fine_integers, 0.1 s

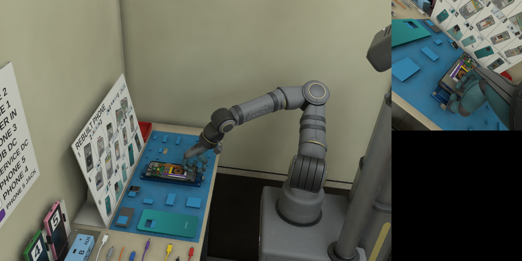R 410 -54 33, -14 12 -98, 99 -1 -14, 6, tips 15 26 91, 15 52 91, 5 36 62. Base. Camera 265 979 928, 12 -81 -57, -99 -16 3
40966,-5410,3293,-21093,-20649,210,607,1451,2568,9061,1511,5237,9123,534,3634,6215,0,0,0

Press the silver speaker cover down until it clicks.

40748,-5361,1990,-21091,-20637,259,609,1424,2500,8997,1491,5277,9113,533,3638,6230,-1,1,-1
